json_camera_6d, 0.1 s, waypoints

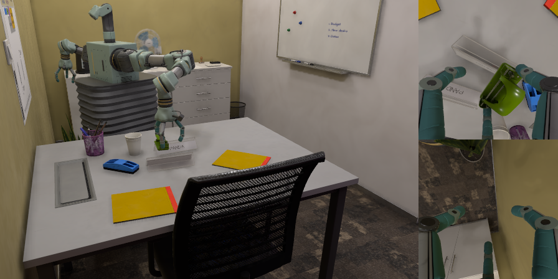R -1009 -424 2360, -18 86 48, -95 -29 16, 93, tips 0 -54 146, 47 27 146, -47 27 146. L -176 2 1423, 2 94 34, -21 34 -92, 101, tips 0 62 146, 46 -27 146, -51 -32 146. Base. Camera 625, 0 -93 -36
{"right": {"position": [-1.009, -0.424, 2.360], "rotation": [-0.272, 0.428, -0.862, -0.945, -0.287, 0.156], "gripper": 0.093, "thumb": [0.000, -0.054, 0.146], "index": [0.047, 0.027, 0.146], "middle": [-0.047, 0.027, 0.146]}, "left": {"position": [-0.176, 0.002, 1.423], "rotation": [0.978, 0.054, -0.204, -0.210, 0.338, -0.917], "gripper": 0.101, "thumb": [0.000, 0.062, 0.146], "index": [0.046, -0.027, 0.146], "middle": [-0.051, -0.032, 0.146]}, "base": [0.000, 0.000, 0.000]}

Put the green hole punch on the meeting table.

{"right": {"position": [-1.009, -0.424, 2.360], "rotation": [-0.268, 0.430, -0.862, -0.946, -0.286, 0.151], "gripper": 0.092, "thumb": [0.000, -0.055, 0.146], "index": [0.047, 0.027, 0.146], "middle": [-0.047, 0.027, 0.146]}, "left": {"position": [-0.176, 0.003, 1.423], "rotation": [0.978, 0.057, -0.202, -0.209, 0.336, -0.918], "gripper": 0.085, "thumb": [0.000, 0.058, 0.146], "index": [0.046, -0.026, 0.146], "middle": [-0.047, -0.027, 0.146]}, "base": [0.004, -0.002, -0.017]}
